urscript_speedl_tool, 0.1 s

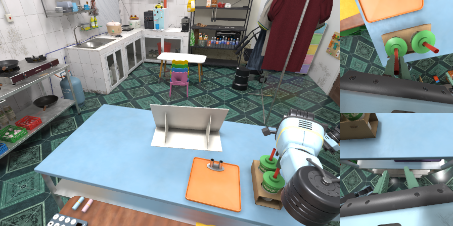R 730 711 733, -66 75 2, 2 0 100, 40. L 438 576 526, 1 100 -1, 65 0 76, 11. Base. Camera 1627, 0 54 84, 100 0 0

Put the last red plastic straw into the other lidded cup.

speedl(in_tool([0.000, 0.000, 0.000, 0.00, 0.00, 0.00]), a=5) # right
rq_move(162) # right
speedl(in_tool([0.002, -0.002, 0.104, 0.00, 0.00, 0.00]), a=5) # left
rq_move(236) # left
set_base([0.000, 0.000, 0.00])
